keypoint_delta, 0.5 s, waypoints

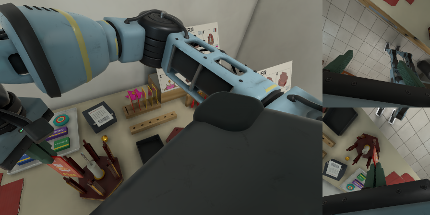R -240 297 140, 1 100 0, -9 0 -100, 2. L -434 247 -215, -1 100 0, 71 0 71, 110. Base. Head -45 46. Camera 1394, 0 72 69, 100 0 0

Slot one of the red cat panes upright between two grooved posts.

R504608499497500496498499505 L500500500 B500500500
